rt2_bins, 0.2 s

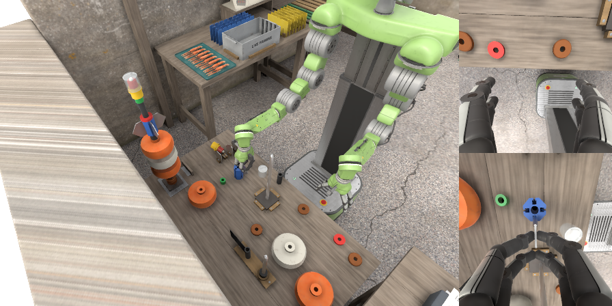R 578 -159 146, 0 0 -100, -100 0 0, 0, tips 18 -6 146, 18 8 146, -18 5 146, -18 -6 145. L 389 243 158, 0 0 -100, 0 -100 0, 126, tips 18 74 147, 18 -74 147, -18 -74 147, -18 74 147. Base. Camera 1093 457 1235, -36 -52 -77, -78 62 -6

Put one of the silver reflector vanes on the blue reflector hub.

0 128 127 105 128 126 128 255 128 128 128 128 128 128 128 128 128 128 128 128 128 128 128 128 128 128 0 128 128 128 128 128 128 128 128 128 128 128 128 128 128 128
